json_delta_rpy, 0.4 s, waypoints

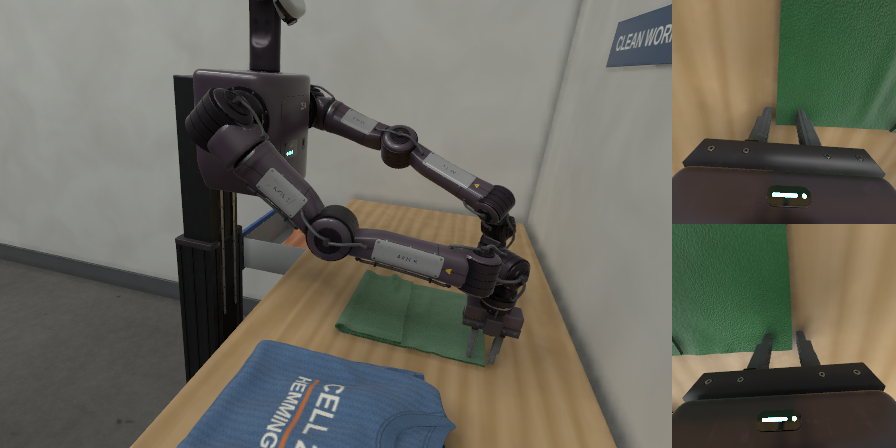R 634 -125 818, -5 0 -100, 100 0 -5, 34. L 632 132 819, -5 0 -100, -100 0 5, 34. Base. Camera 517 -919 1372, -26 90 -36, 95 30 7

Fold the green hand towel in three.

{"right": {"position": {"x": 0.1, "y": 0.8, "z": 0.6}}, "left": {"position": {"x": -1.2, "y": 1.0, "z": 1.2}}, "base": {"forward": 0.1, "left": 0.0, "turn_left": 0.0}}
